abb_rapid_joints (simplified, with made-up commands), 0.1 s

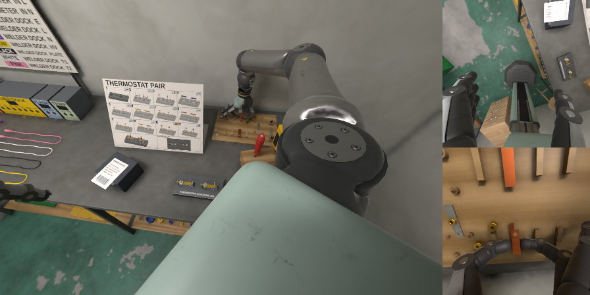R joints 81 71 -107 56 -65 12 48, 450 -680 18, 1 0 -100, 86 50 1, 15, tips 0 -17 129, 23 103 129, 0 15 131, -23 103 129. L joints 147 28 -111 120 -71 47 -89, 398 102 402, 0 0 -100, 0 -100 0, 126, tips 0 76 145, 23 -74 147, 0 -74 147, -23 -74 147. Torso joints 770. Base. Head -52 52. Camera 100 -62 669, 38 -48 -79, -79 -62 0
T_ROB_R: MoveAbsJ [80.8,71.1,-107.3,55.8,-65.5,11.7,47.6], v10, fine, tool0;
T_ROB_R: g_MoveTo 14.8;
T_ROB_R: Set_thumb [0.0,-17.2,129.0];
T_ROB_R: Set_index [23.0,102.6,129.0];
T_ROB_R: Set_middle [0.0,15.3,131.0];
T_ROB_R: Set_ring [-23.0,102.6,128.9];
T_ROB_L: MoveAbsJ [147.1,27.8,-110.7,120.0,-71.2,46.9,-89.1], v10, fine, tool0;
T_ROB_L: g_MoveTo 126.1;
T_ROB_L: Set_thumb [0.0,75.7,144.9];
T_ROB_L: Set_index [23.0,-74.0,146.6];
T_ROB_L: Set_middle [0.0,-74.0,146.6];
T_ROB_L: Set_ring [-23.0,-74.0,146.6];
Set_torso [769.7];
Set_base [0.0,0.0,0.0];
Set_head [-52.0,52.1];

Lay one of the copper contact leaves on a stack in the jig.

T_ROB_R: g_MoveTo 4.7;
T_ROB_R: Set_thumb [0.0,-12.9,129.0];
T_ROB_R: Set_index [23.0,102.8,128.8];
T_ROB_R: Set_middle [0.0,10.0,131.0];
T_ROB_R: Set_ring [-23.0,102.7,128.9];
Set_base [0.2,0.2,0.0];
